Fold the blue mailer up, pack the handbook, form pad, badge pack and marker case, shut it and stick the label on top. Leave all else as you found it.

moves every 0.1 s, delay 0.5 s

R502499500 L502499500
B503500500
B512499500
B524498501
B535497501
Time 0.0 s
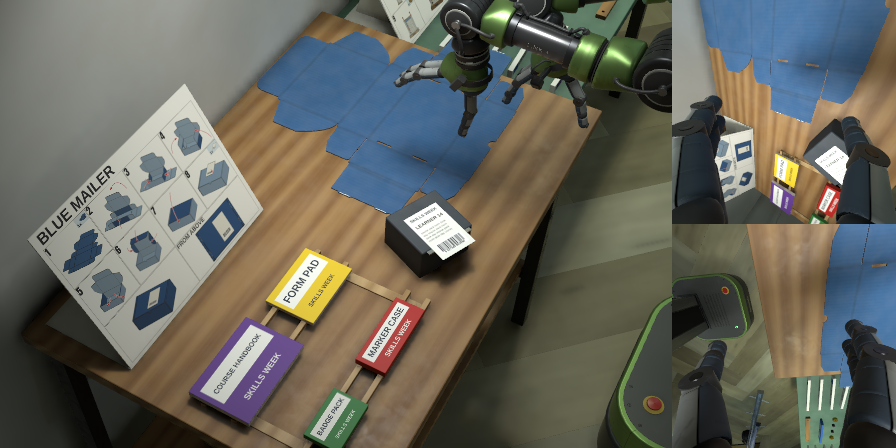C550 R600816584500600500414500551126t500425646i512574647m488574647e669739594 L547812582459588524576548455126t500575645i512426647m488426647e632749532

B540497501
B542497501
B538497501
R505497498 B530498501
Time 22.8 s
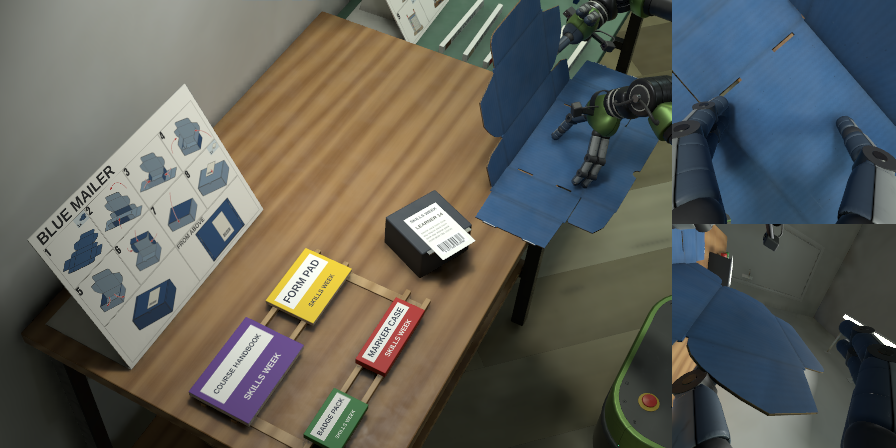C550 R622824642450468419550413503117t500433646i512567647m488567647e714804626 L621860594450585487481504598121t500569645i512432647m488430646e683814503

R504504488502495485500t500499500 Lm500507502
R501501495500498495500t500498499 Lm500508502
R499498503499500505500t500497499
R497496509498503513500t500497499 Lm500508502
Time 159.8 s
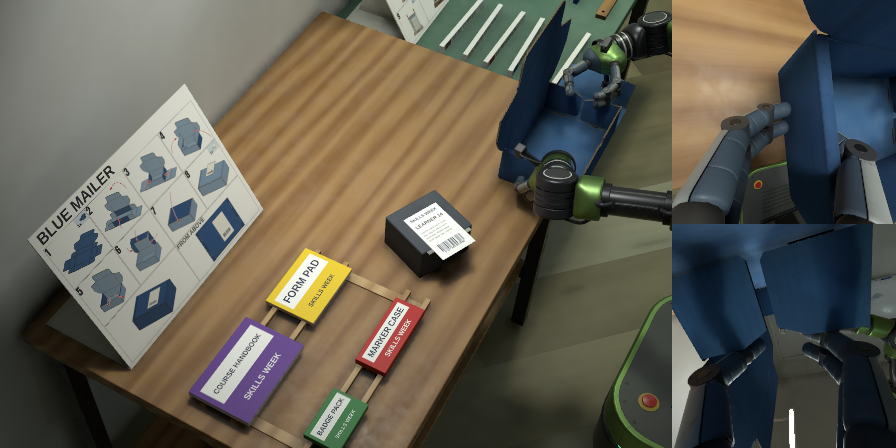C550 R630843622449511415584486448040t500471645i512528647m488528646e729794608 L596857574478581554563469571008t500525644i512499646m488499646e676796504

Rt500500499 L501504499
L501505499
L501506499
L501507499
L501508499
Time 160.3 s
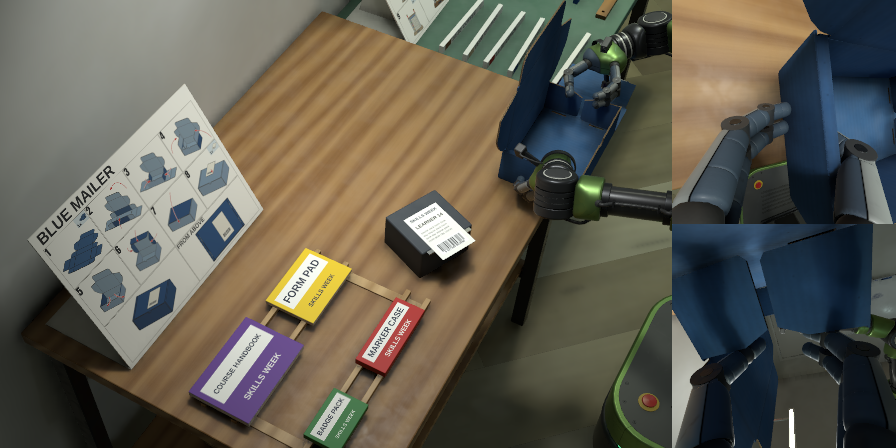C550 R630843622449511415584486448040t500471646i512528647m488528646e729794608 L596858574478581555563469571008t500524644i512499646m488499646e676796504

L501509499
hold
Lt500493499i500505498m500506498
hold
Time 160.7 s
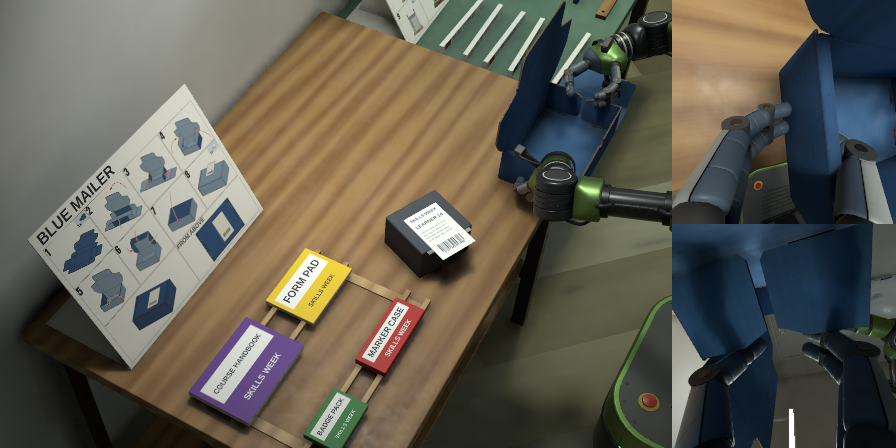C550 R630843622449511415584486448039t500471645i512528647m488528646e728794608 L596858574478581555563469571008t500525644i512500645m488500645e676795504

Rt500500501
hold
hold
hold
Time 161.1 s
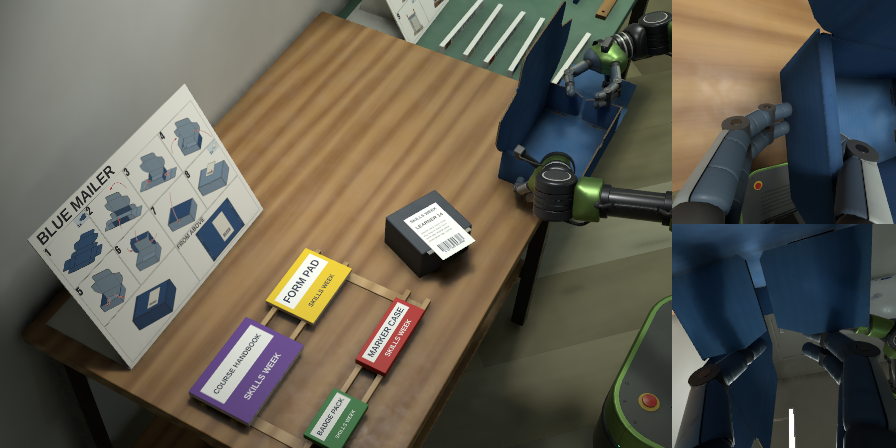C550 R630843622449511415584486448039t500471645i512528647m488528646e728794608 L596858574478581555562468572008t500526644i512500645m488500645e675795504

L501510499t500495499i500504498m500504498
Ri500500499 L501511499t500498500i500501500m500501500
L501513498t500501500i500499500m500499500
L501514498t500502500i500497500m500498500
R499500500t500499500i500499500 L501514498i500498500m500498500
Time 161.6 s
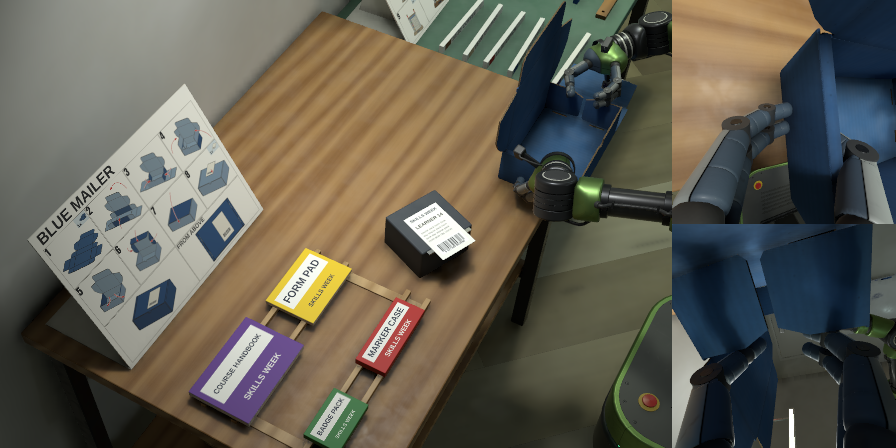C550 R630843622449511415584486448039t500471646i512528647m488528646e728794608 L596858574478581554562469572008t500526644i512500645m488500645e675795504

L501513497t500498500
hold
L501512497t500499501i500498501m500499501
Lt500496501i500501500m500501500
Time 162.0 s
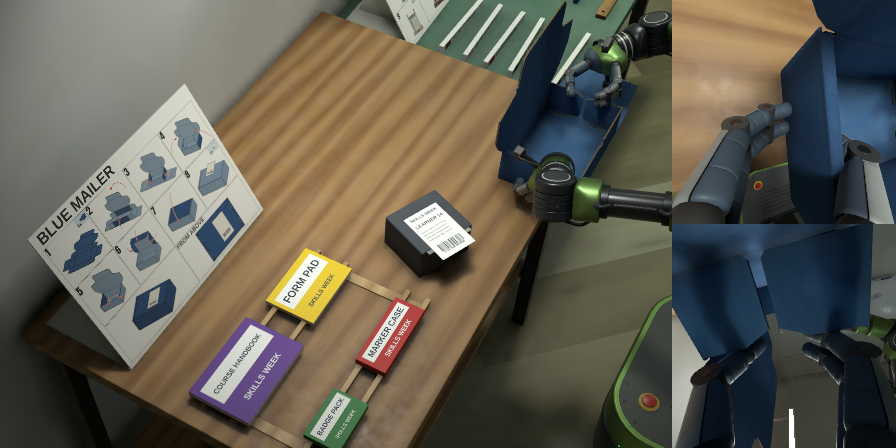C550 R631843622449511415584486448039t500472646i512528646m488528646e728794608 L596859574479581555562468572012t500529644i512500645m488499645e675795504

Rt500499499 Li500501500
Ri500499501
hold
hold
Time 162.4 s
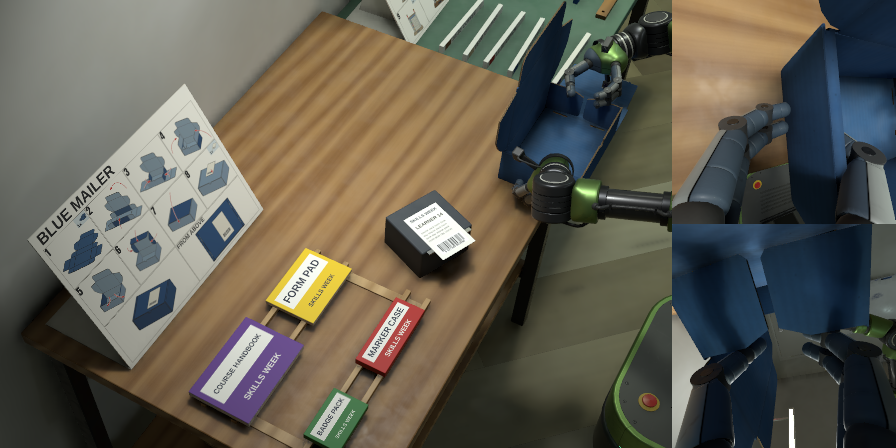C550 R631843622449511415584486448039t500471646i512528646m488528646e728794608 L596860574480581555562467571019t500534644i512498645m488499645e674795504

hold
R506490502t500489500i500509500m500509500 L501499499501501501500t500497500
R514481505t500478500i500520499m500518500 L502487500t500500499
R526476509t500467498i500532498m500525500 L503484502497500502500t500502500i500498500m500499500
R535478513502500501500t500472499i500529499m500527500 L504483505492499504500t500504500i500497500m500497500
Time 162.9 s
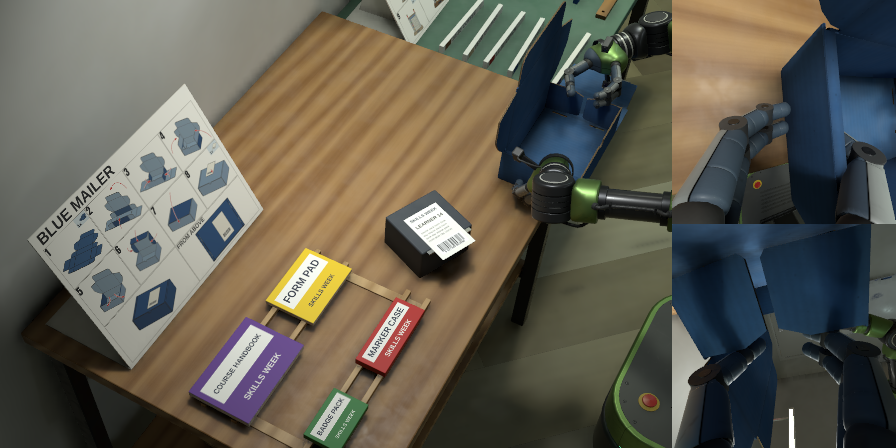C550 R631843622449511415584486448039t500471645i512528647m488528646e728794608 L596860573480581555562467571019t500534645i512498645m488499645e674795504

R537487514509498504500t500480500i500523500m500522500 L507486507487498505500t500505500i500495500m500496499
R533497515518496507500m500516499 L508489508485498506500t500508501i500487501m500487501
R524503513530492510500t500496501 L507492509483497506500t500516501i500471501m500476501
R518504510540489513500 L506493509483497506500t500522501i500463502m500461502
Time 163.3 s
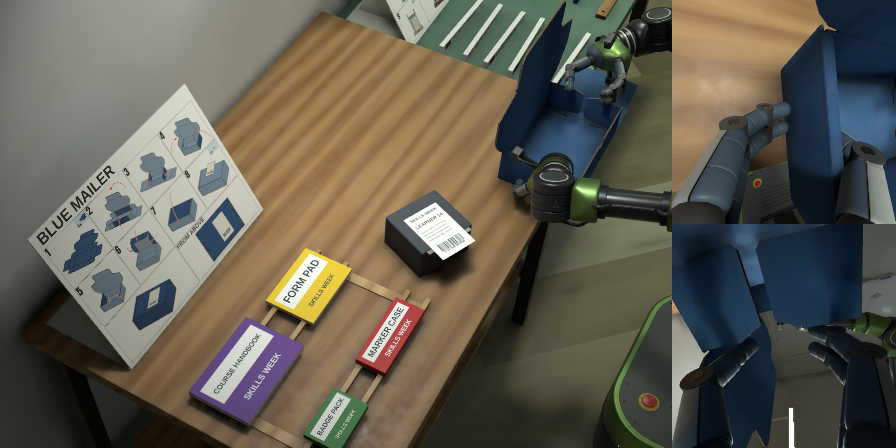C550 R632841623449511415584486448065t500457645i512539647m488538647e730794607 L595858573480582554562467571018t500534644i512498645m488498645e674796504

R514503508547488516500m500502500 L506493509483497506500t500525501i500467502m500465502
R513503506550487518500 L506493509483497506500t500524500i500465500m500462500
R513503505550486519500 L507493509482497506500i500473499m500473499
R513503505550486519500 L507493509482497507500i500479498m500480498
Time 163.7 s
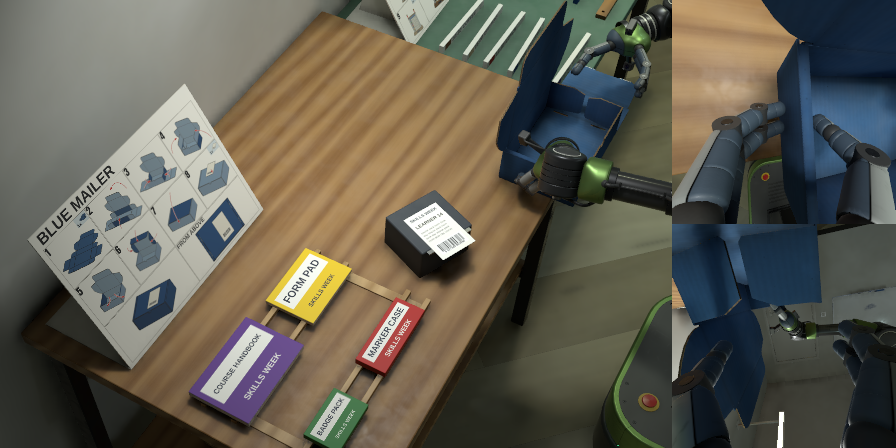C550 R644837627451521416586498449118t500432645i512568647m488565647e737795602 L597854575474587541562482576040t500543645i512485646m488487646e678796503

R513503505549486520500 L506495509483497506500
R513504505549486520500 L505498508485497506500
R513504505549486521500 L504505506489498504500t500499500m500498500
R514505504549486522500 L503511503t500497500
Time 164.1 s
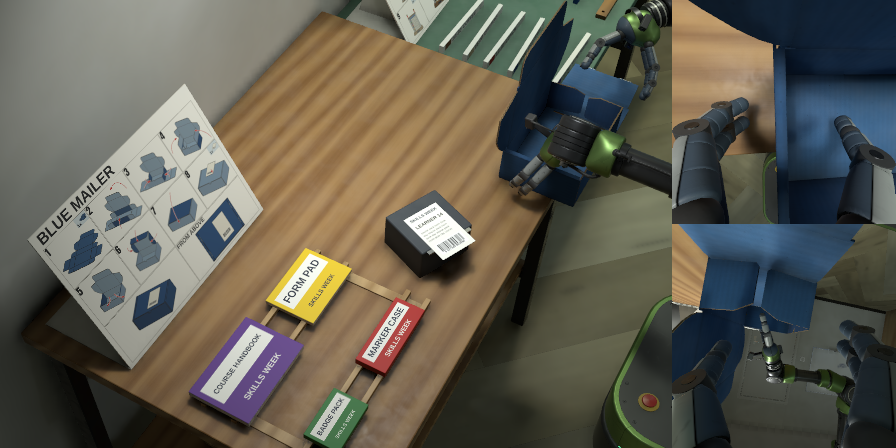C550 R648839630455550426589530466119t500431645i512568647m488568646e739796599 L599853578468591526560499580106t500570646i512448648m488448648e679796504

R514505504549486523500 L502516501497499501500t500495500
R514506504548486523500 L501517500t500495500
R514506505548486524500 L501517500
R514507505548486524500 L501515500
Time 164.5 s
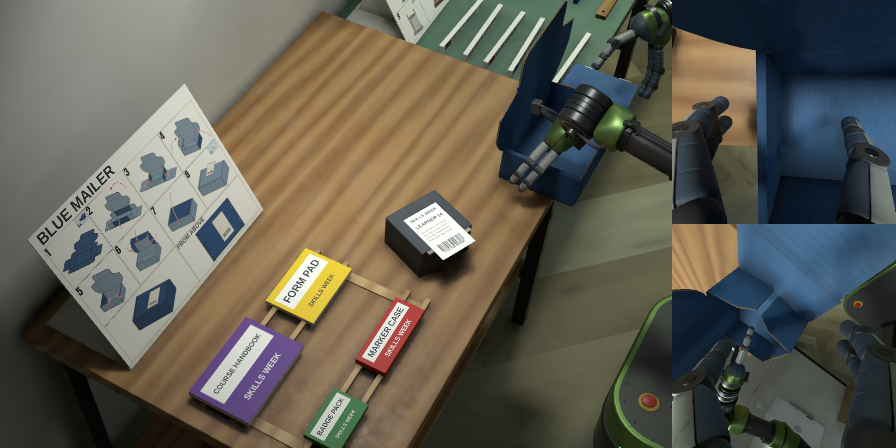C550 R651841632451574453582557503119t500431645i512568647m488568646e744796592 L600851580461592508557517580124t500575646i512433646m488434646e678796506

R514507506547484525500 L501513499
R513508507546483526500
R513509507545483527500 L501511498497500501500
R512509508546485528500
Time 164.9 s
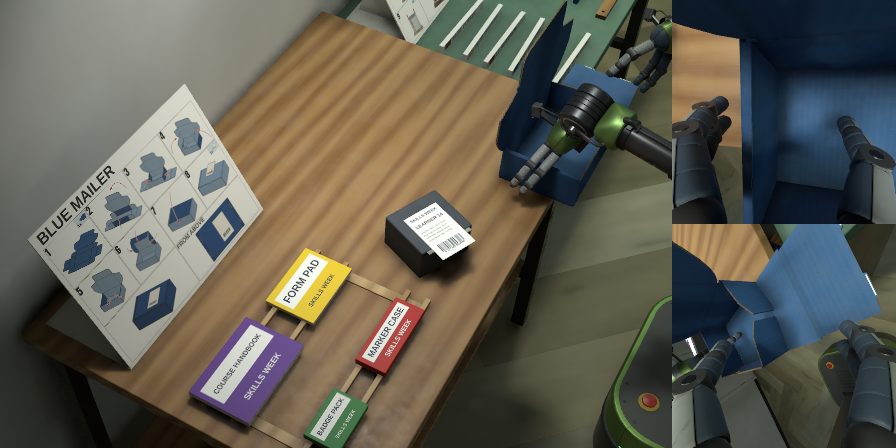C550 R655843634438577485565561546119t500431645i512568647m488568646e751795583 L601856581460592504556521580120t500569646i512433646m488433647e677796507

R513509507546488529500
R513509507547491530500
R513509507546492530500 L501510499
R513509508546491530500
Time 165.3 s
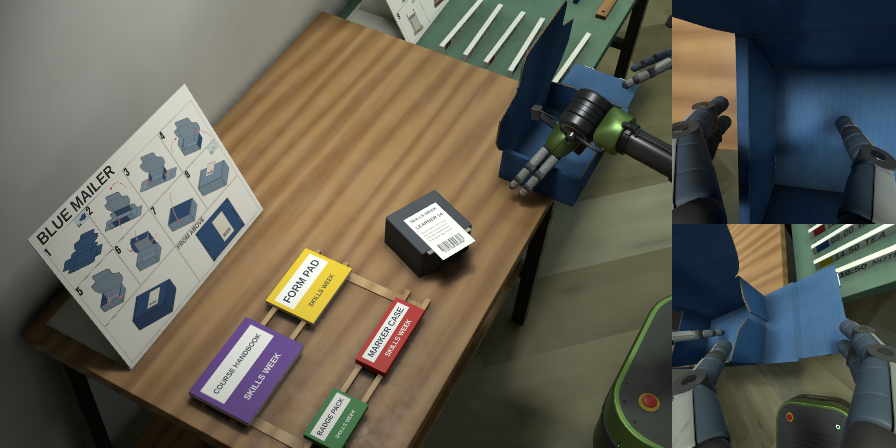C550 R660845636420559509540542582119t500431645i512568647m488568646e754793576 L601857581461592507556518581118t500568646i512433646m488433647e677795507

R514510509542491528500
R515512511537492525500 Lt500501500
R511519509526495517500
R506526508515497510500
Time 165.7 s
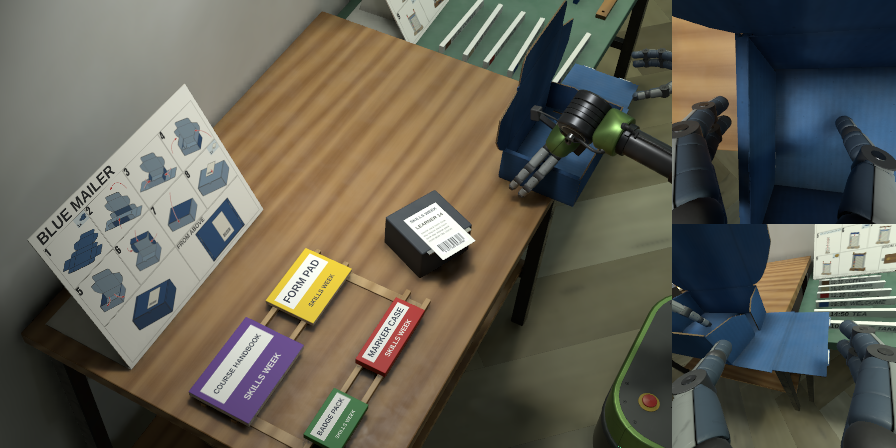C550 R664847639404520519520500598119t500431645i512568647m488568646e750794577 L601857581461592508557517581118t500568646i512433646m488433647e677795507

R499531507
R493530509
R486523511 Lt500502499
R481514512
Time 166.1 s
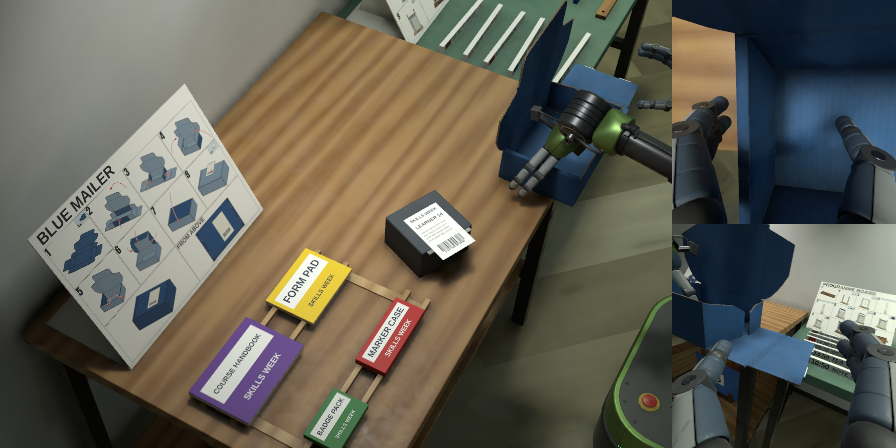C550 R668850642401489513516467593119t500431645i512568647m488568646e745795585 L601857581462592508557517580118t500568646i512433646m488433647e677795507

R480506512 Lt500502500
R482501511
R487500507 Lt500503500
hold
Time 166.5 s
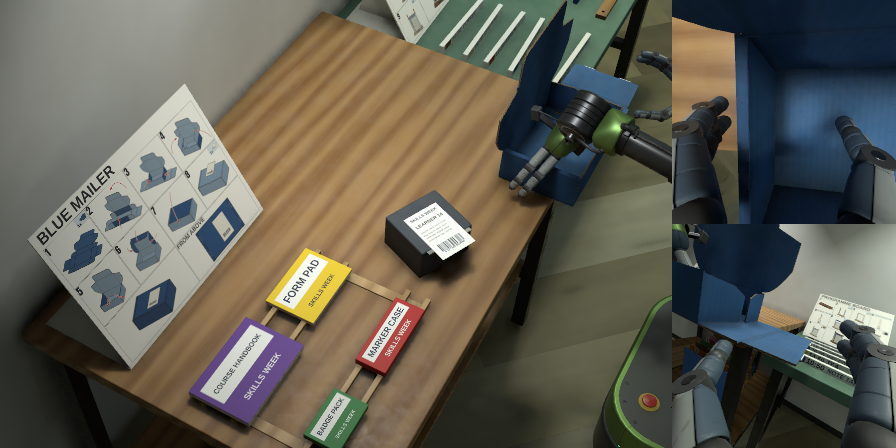C550 R668858644402482510517460590119t500431645i512568647m488568646e741796599 L601857581462592508557517580118t500568646i512433646m488433647e677795507

hold
hold
hold
hold
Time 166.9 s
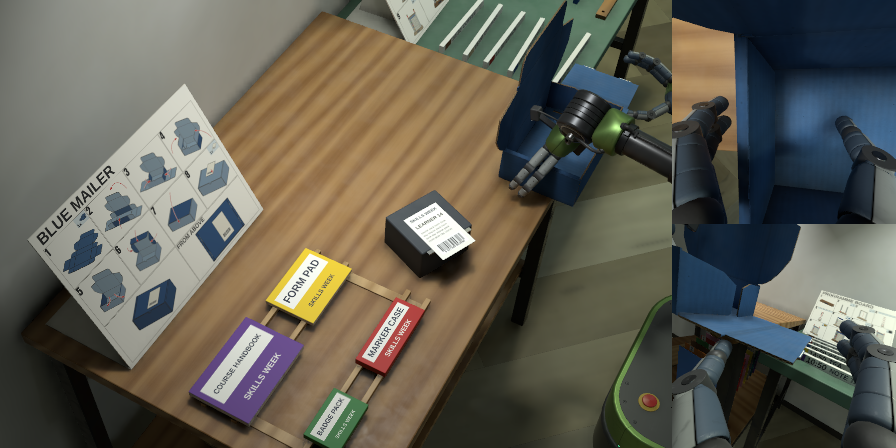C550 R662860648402482510517460590119t500431645i512568647m488568646e737794610 L601857581462592508557517580118t500568646i512433646m488433647e677795507

hold
R499501501 Lt500503500
hold
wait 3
R512501494
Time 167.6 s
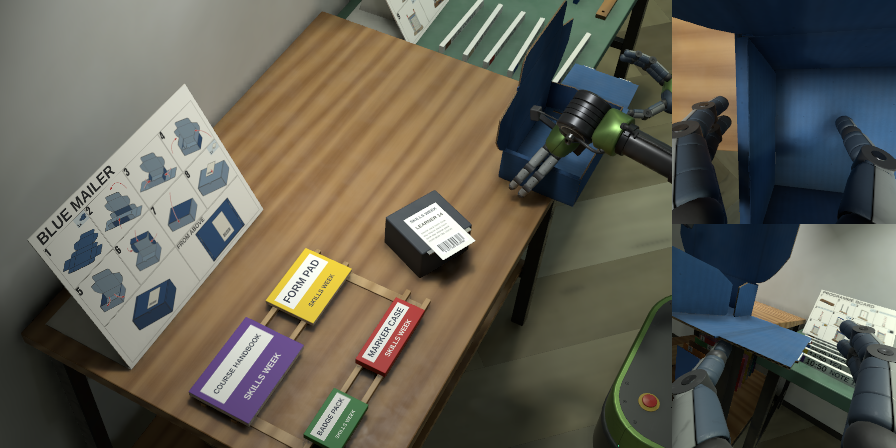C550 R661860648402482510517460590119t500431645i512568647m488568646e736794610 L601857581462592508557517580118t500568645i512433646m488433647e677795507

R522500488500501499500 Lt500504499
R527493485498503496500
R523482485496506492500
R515474487495508488500
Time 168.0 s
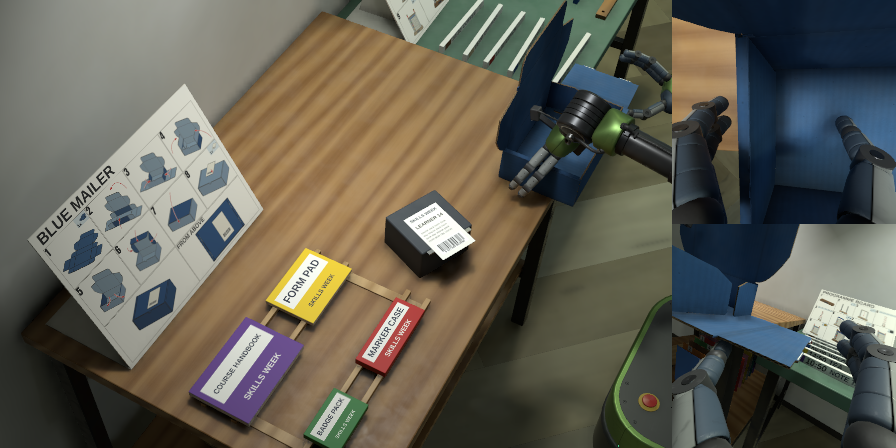C550 R661861649402482510517460590119t500431645i512568647m488568646e736794611 L601857581462592508557517580118t500568646i512433646m488433647e677795507

R499471492493511484500
R482473498491514480500
R465479504490516478500 Lt500504498
R454485507489517477500
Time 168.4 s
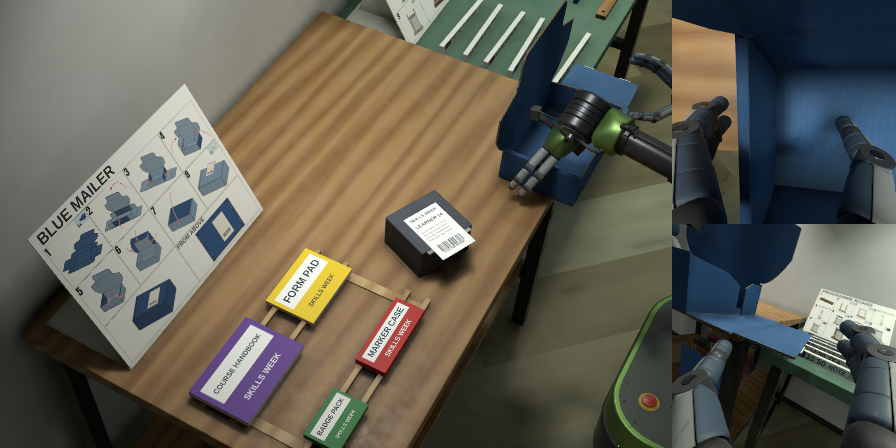C550 R666860645402485512517460590119t500431645i512568647m488568646e739795605 L601857581462592508557517580118t500568646i512433646m488433647e677795507

R445491511490516479500
R441494512491514482500 Lt500503499
R442498511494510487500
R447499507496506492500 Lt500503500
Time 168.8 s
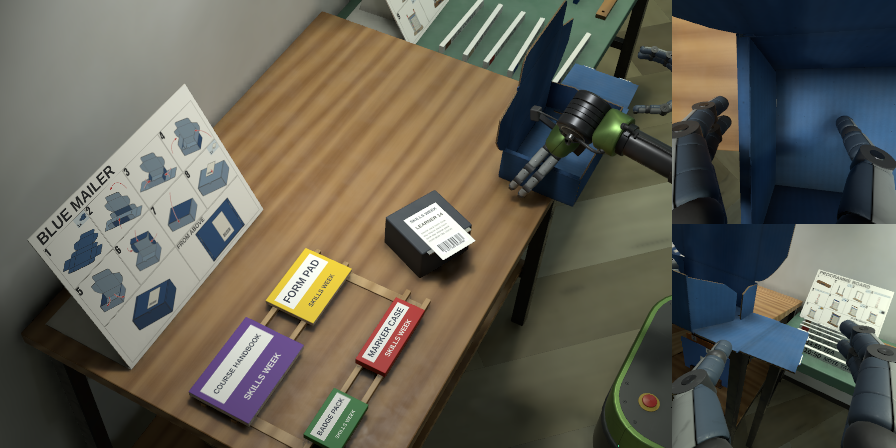C550 R666853643403504523520464591119t500431645i512568647m488568646e746795582 L601857581462592508557517580119t500569646i512433646m488433647e677795507

R456501498497503495500
R464501489498502497500
R472501481
R478501476
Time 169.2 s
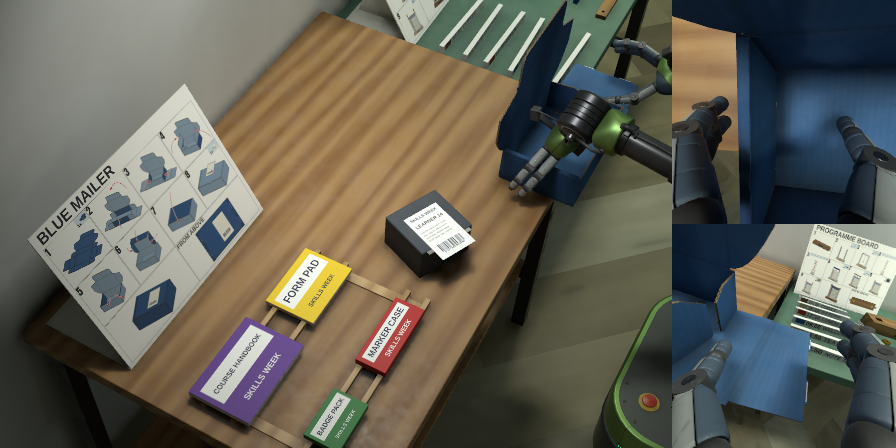C550 R650850647411528537528468591119t500431645i512568647m488568646e753794580 L601857581461592508557517581119t500569645i512433646m488433647e677795507

R482501477
R486501480
R491501487
R495500493
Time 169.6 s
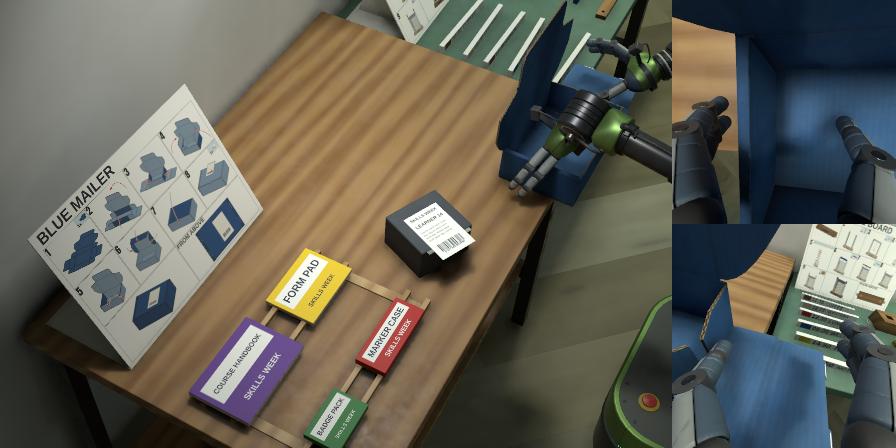C550 R636850645415535540530470590119t500432645i512568647m488568646e750795588 L601857581462592508557517580119t500568645i512433646m488433647e677795507

hold
R500500501
R505500508t500499500
R510500515
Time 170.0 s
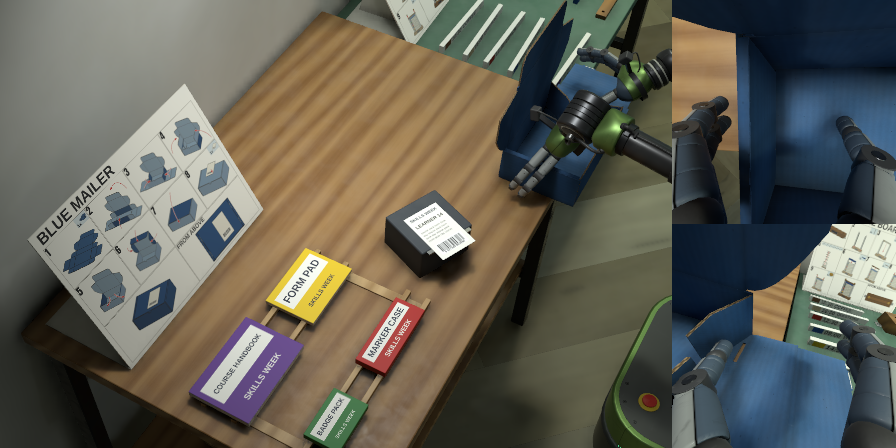C550 R631851639415535540530470590118t500432646i512568647m488568646e751795589 L601857581462592508557517580119t500569645i512433646m488433647e677795507

R517500522500500501500
R525500524501499501500
R536500520502498503500
R547500513503496505500t500501500
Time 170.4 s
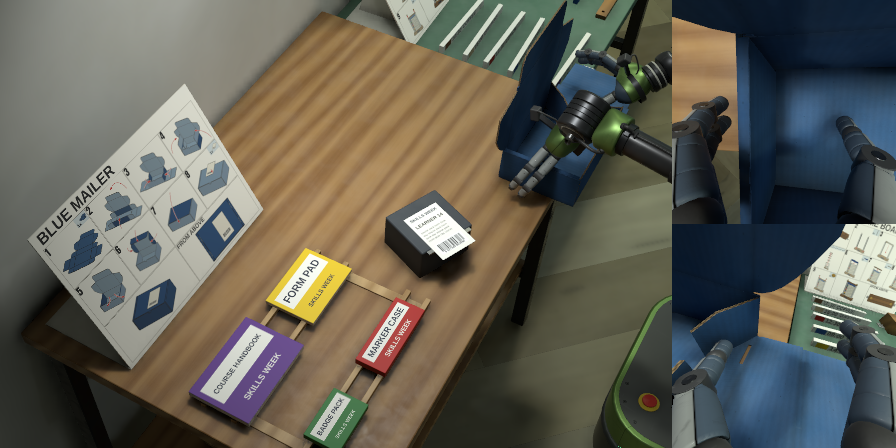C550 R630851638415535540530470591119t500432646i512568647m488568646e751795589 L601857581462592508557517580119t500569645i512433646m488433647e677795507

R557500505504494509500
R562500499506491514500
R561501494508489518500
R555504492510487522500
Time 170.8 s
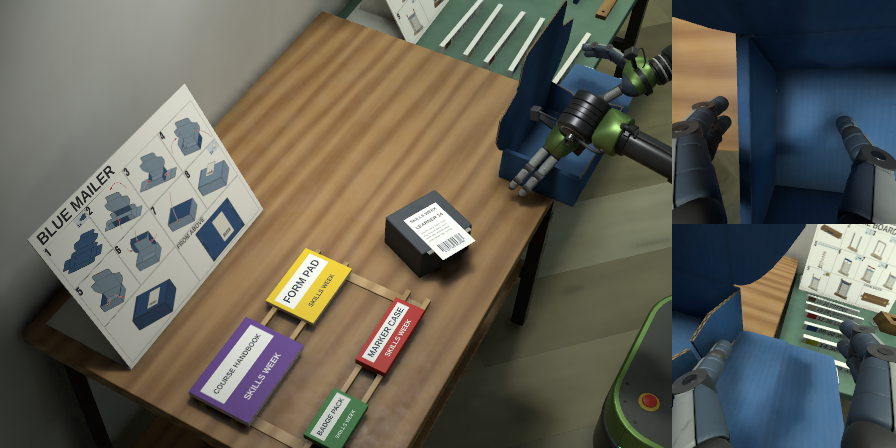C550 R636850644415534539529470591119t500431645i512568647m488568646e751795588 L601857581462592508557517580119t500569645i512433646m488433647e677795507

R547509492510486524500
R539516494510485524500
R525525500509487521500
R511532504508488518500
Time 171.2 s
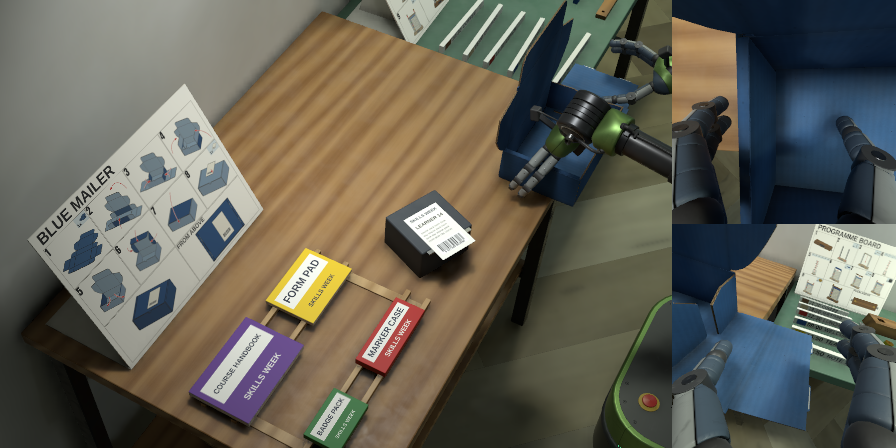C550 R653850646409524534526468591118t500432646i512568647m488568646e753794581 L601857581462592508557517580119t500569645i512433646m488433647e677795507

R495528510506491513500
R484519514504494508500
R478509515
R477503514
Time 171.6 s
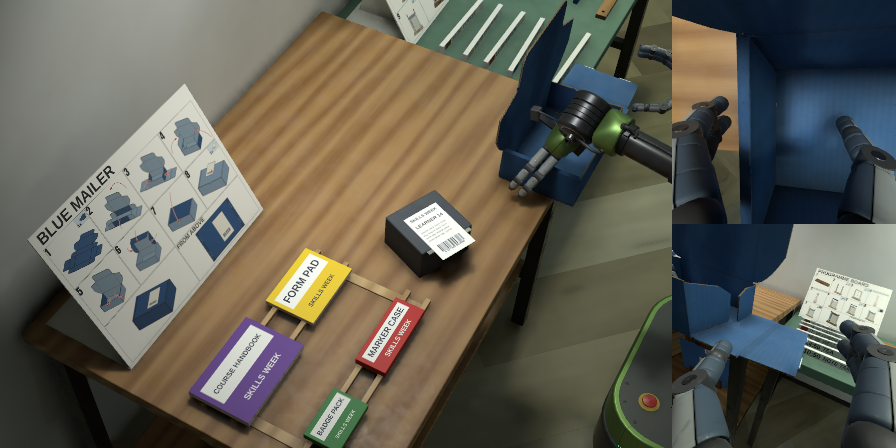C550 R668853643402498521520463591118t500432646i512568647m488568646e747795580 L601857581462592508557517581119t500569645i512433646m488433647e677795507

R483501510
R490500506
hold
R498500501
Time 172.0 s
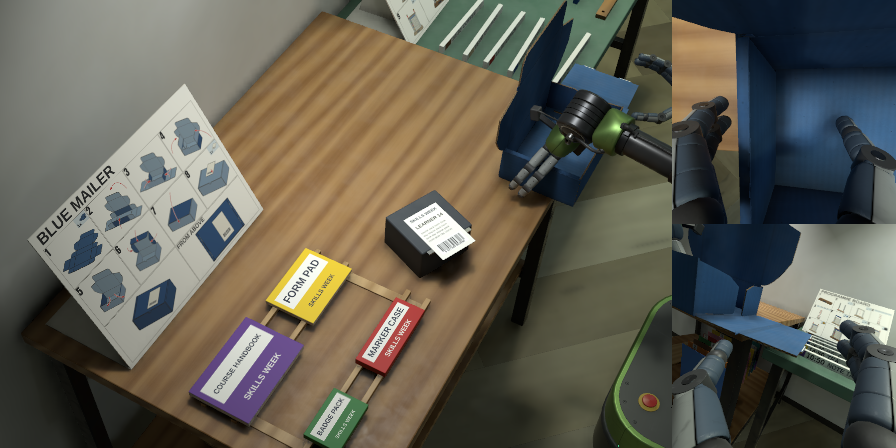C550 R667860645402483512518460590118t500432646i512568647m488568646e740796602 L601857581462592508557517580118t500568646i512433646m488433647e677795507

hold
hold
R511501493
R520499486
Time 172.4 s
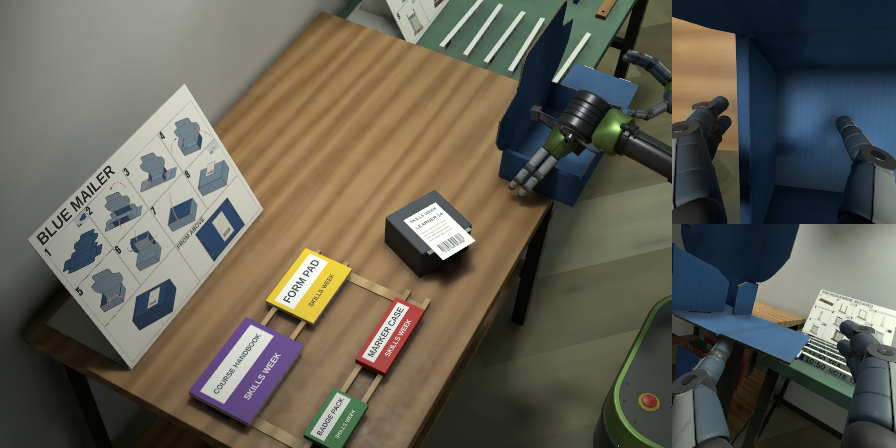C550 R662861648402483511517460590118t500432646i512568647m488568646e737794610 L601857581462592508557517580119t500568646i512433646m488433647e677795507

R522488481498502498500
R517474481497503496500
R502466485494506491500
R483466494491510485500
R467472502488514480500
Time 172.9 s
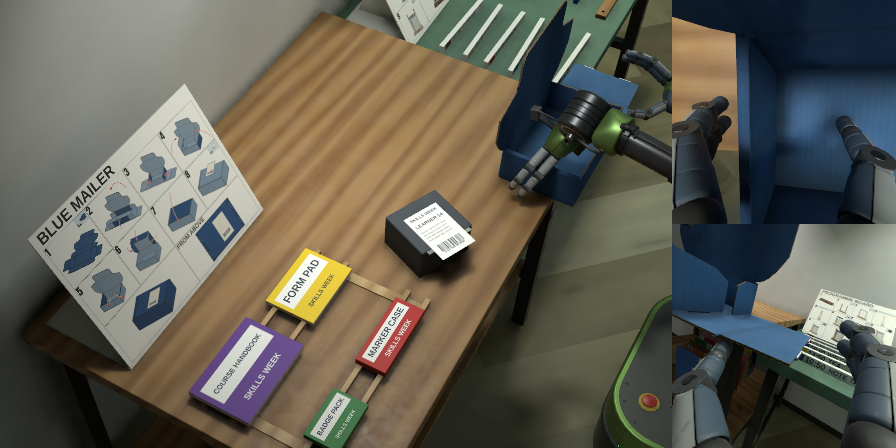C550 R663861648402483511517460590118t500432646i512568647m488568646e738795607 L601857581462592508557517580119t500568646i512433646m488433647e677795507

R458479509486516477500
R456485511485518476500
R459489511484518475500
R463492509484518475500
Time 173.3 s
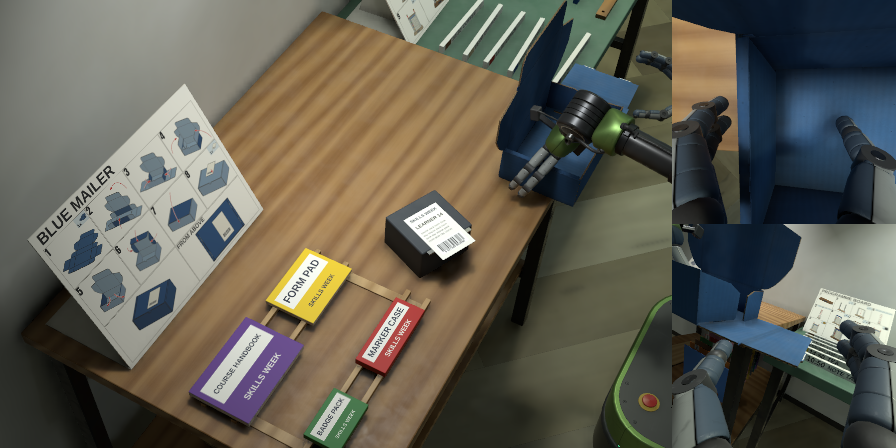C550 R668855643402487514517461591118t500432646i512568647m488568646e743796592 L601857581462592508557517580119t500568646i512433646m488433647e677795507

R469494507484518475500
R473496506485518475500
R476497505485518475500
R477498503485518475500
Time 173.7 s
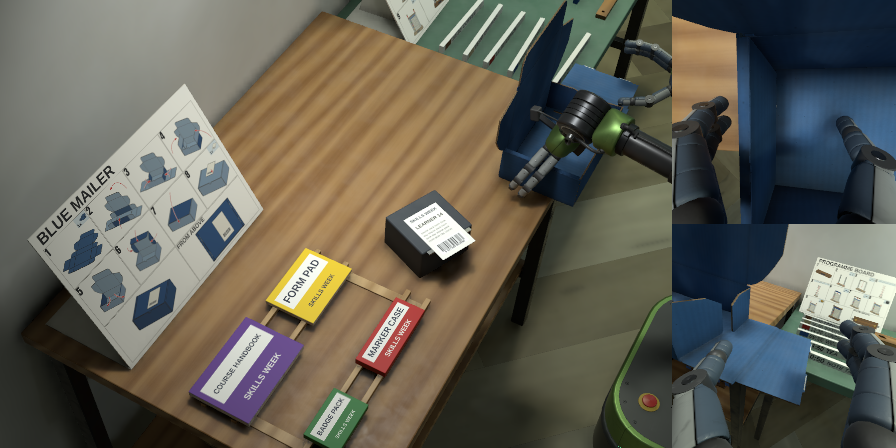C550 R657849644405513528523469592118t500432646i512568647m488568646e750794580 L601857581462592508557517580119t500569645i512433646m488433647e677795507

R477498500485518475500
R478498493487515479500
R481498482
R482499474495505493500
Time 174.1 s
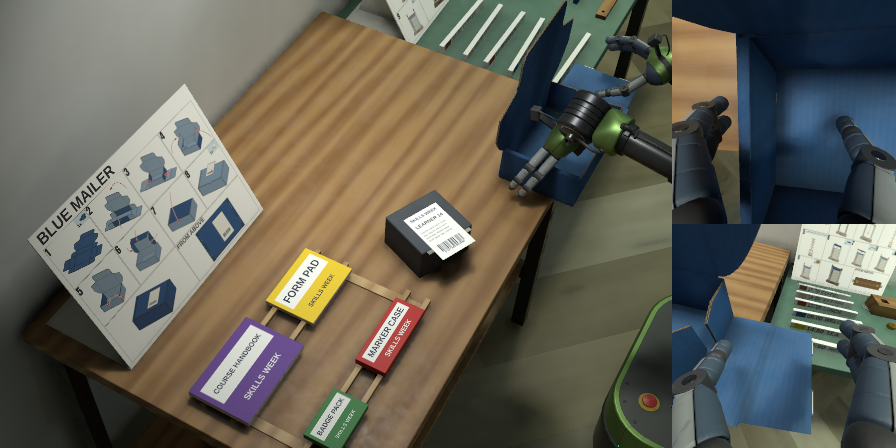C550 R647848647419543540533477592118t500432646i512568647m488568646e754794582 L601857581462592508557517580119t500569645i512433646m488433647e677795507

R481500470
R477500472 Lt500503499
R473501476t500499500
R469501482
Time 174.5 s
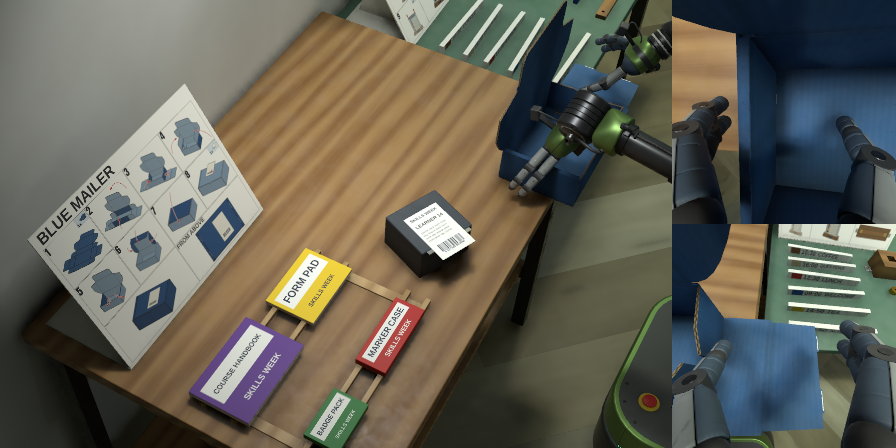C550 R639848647444570544545482587118t500432646i512568647m488568646e749796590 L601857581462592508557517580119t500569645i512433646m488433647e677795507

R468501488
R470500494
R475500498
R482500500
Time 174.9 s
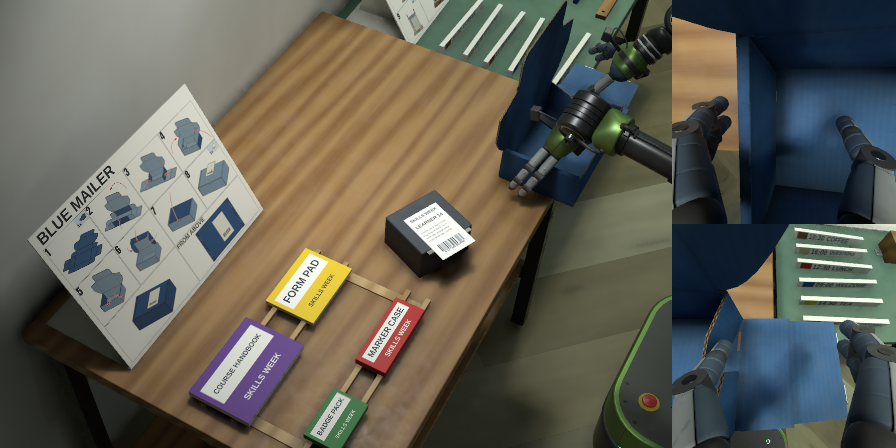C550 R633847638448573544547482586118t500432646i512568647m488568646e747796592 L601857581462592508557517580119t500569645i512433646m488433647e677795507

hold
Lt500502500
hold
R499500501
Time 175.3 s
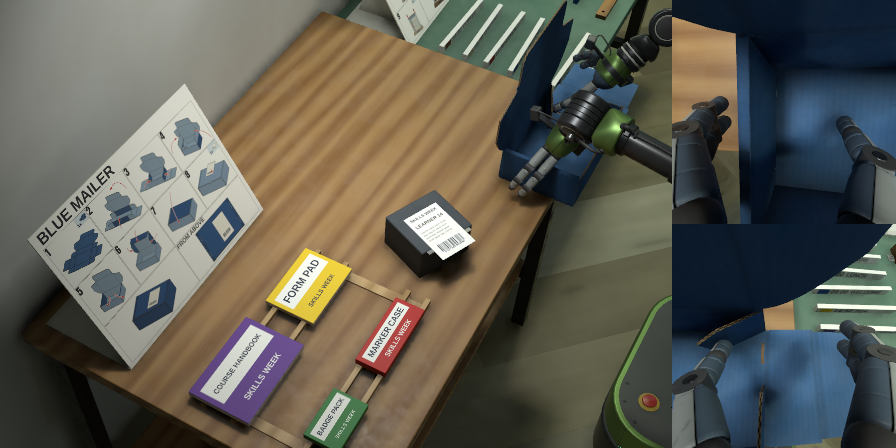C550 R625848635448573544547482586119t500432646i512568647m488568646e742796595 L601857581462592508557517580119t500569645i512433646m488433647e677795507

hold
hold
hold
R497501502
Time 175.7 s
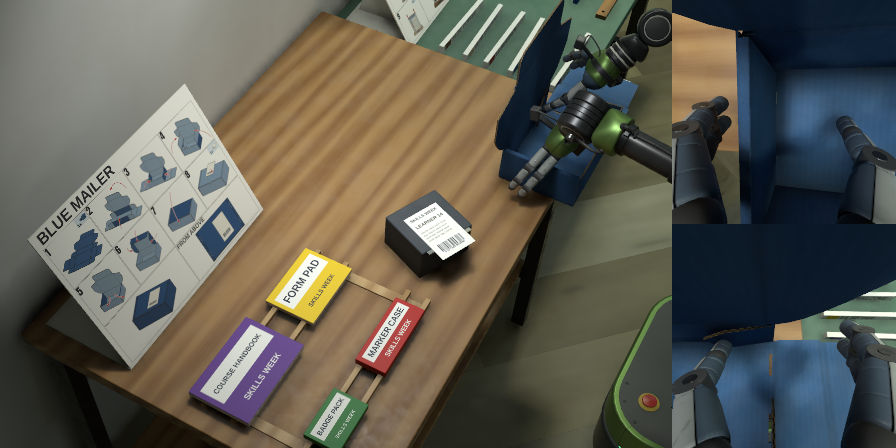C550 R621848635447573543547482587119t500431646i512568647m488568646e738796596 L601857581462592508557517580119t500569645i512433646m488433647e677795507

R496501503
R496501503501501500500t500499499
R497501502
hold
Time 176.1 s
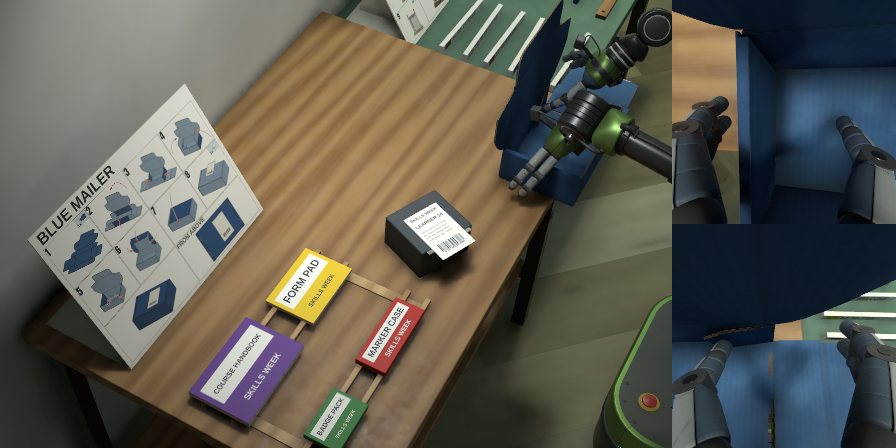C550 R620848635447573543547482587119t500431646i512568647m488568646e738796596 L601857581462592508557517580119t500568645i512433646m488433647e677795507

R498501501500501500500
hold
hold
R500501500t500500501
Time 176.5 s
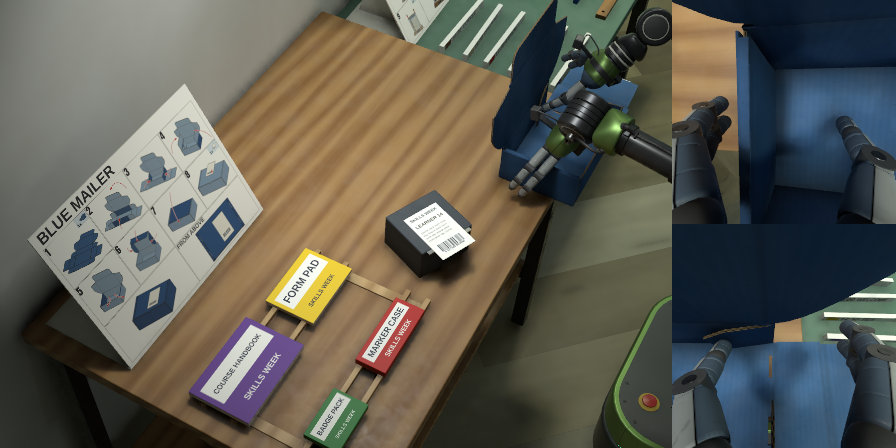C550 R620848635447573543547482587119t500431645i512568647m488568646e738796596 L601857581461592508557517581119t500568645i512433646m488433647e677795507

R502501499
R509501499
R517500499
R528500503
R536500507
R538500516t500501500
R536500522
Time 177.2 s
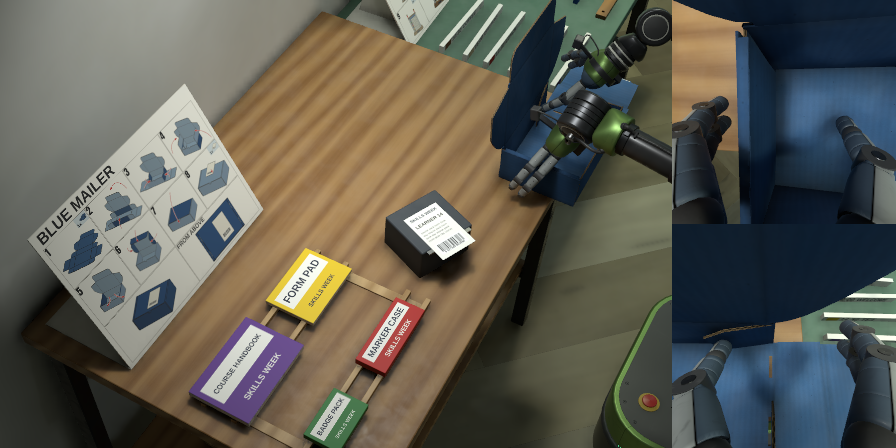C550 R620848635447573544547482587119t500431646i512568647m488568646e738796596 L601857581462592508557517580119t500568645i512433646m488433647e677795507

R531501529502499502500
R527501531504496505500
R524501525507492512500
R524501516511488517500
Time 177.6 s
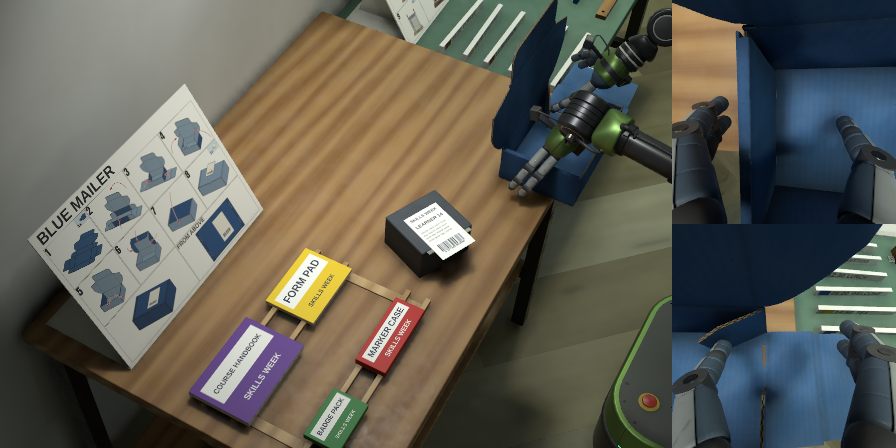C550 R627848635448573544547482586119t500431646i512568647m488568646e744796594 L601857581462592508557517580119t500569645i512433646m488433647e677795507

R524502508513486522500
R523502504515485524500
R523502502515484525500
R523502501516484525500
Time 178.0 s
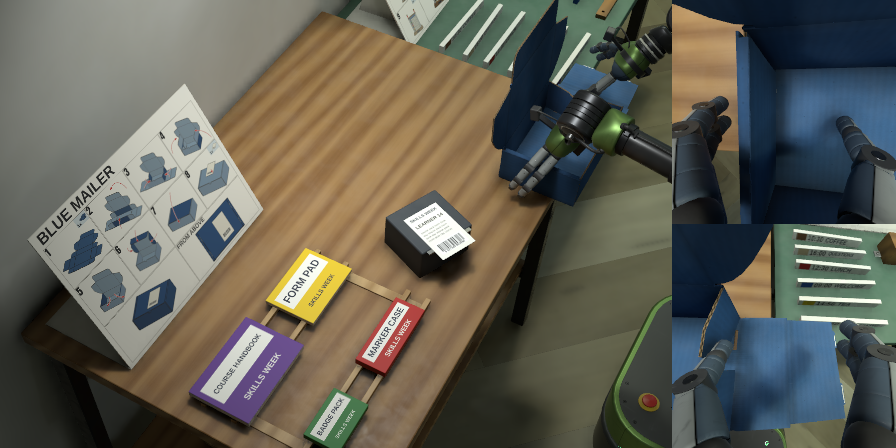C550 R638847644444571544546482587118t500432646i512568647m488568646e750795589 L601857581462592508557517580119t500569645i512433646m488433647e677795507

R528503498516483525500
R533504495516484526500
R539506492516484526500 Lt500502500
R543508490515484526500
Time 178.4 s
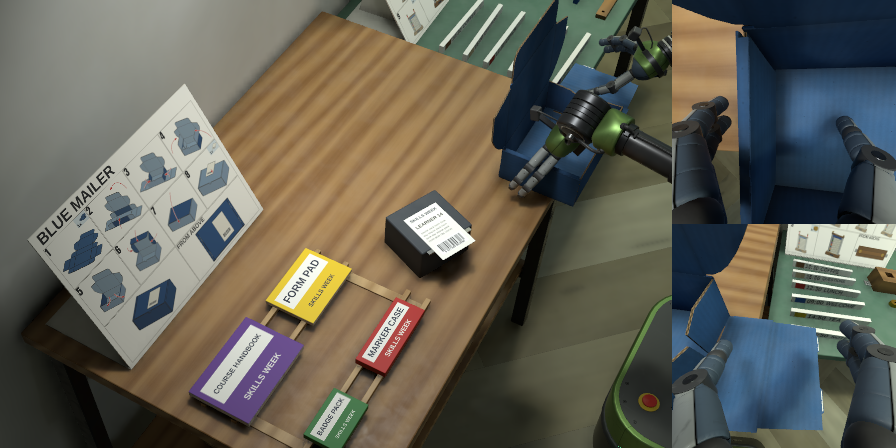C550 R645848647425550542537479591118t500432646i512568647m488568646e755794582 L601857581462592508557517581119t500569645i512433646m488433647e677795507

R543514490515484525500
R541522492514484524500
R528531499511488519500
R514535506508491513500
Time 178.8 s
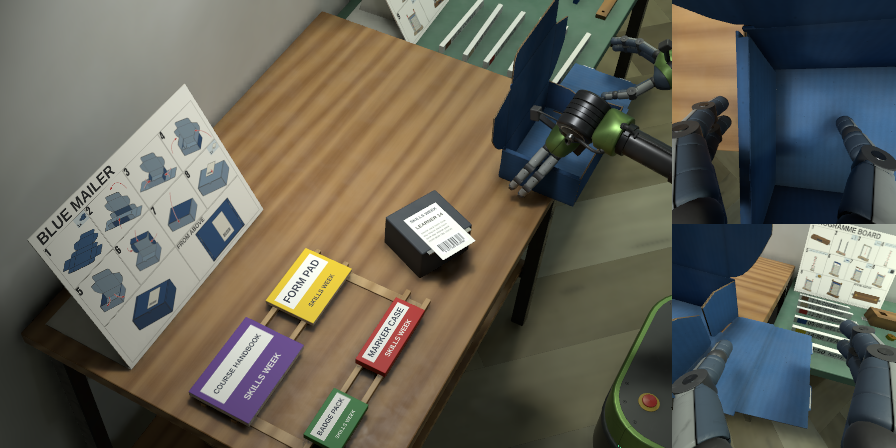C550 R653848645408522533526472592118t500432646i512568647m488568646e752794579 L601857581462592508557517581119t500569645i512433646m488433647e677795507

R496529513505495507500
R484519516502497503500
R478509517
R479503515
